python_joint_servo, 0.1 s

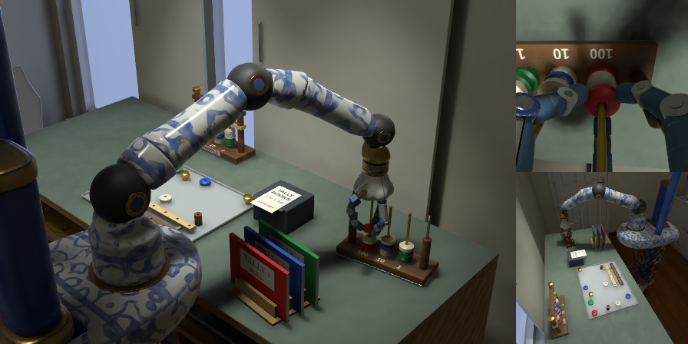R joints 3 62 -28 66 30 59 -101, 627 -175 86, 0 1 -100, 38 93 1, 28, tips 0 -23 146, 20 11 146, -18 11 146. Torso joints 571. Base. Camera -578 -989 1029, 62 61 -49, 70 -72 -1
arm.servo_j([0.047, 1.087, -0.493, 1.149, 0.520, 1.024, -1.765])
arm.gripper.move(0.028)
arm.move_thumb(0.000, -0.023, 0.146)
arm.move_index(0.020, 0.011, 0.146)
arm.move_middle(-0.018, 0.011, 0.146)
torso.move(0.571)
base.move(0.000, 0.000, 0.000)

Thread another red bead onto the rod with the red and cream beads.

arm.servo_j([0.049, 1.085, -0.493, 1.149, 0.519, 1.026, -1.766])
arm.gripper.move(0.030)
arm.move_thumb(0.000, -0.025, 0.146)
arm.move_index(0.021, 0.012, 0.146)
arm.move_middle(-0.019, 0.012, 0.146)
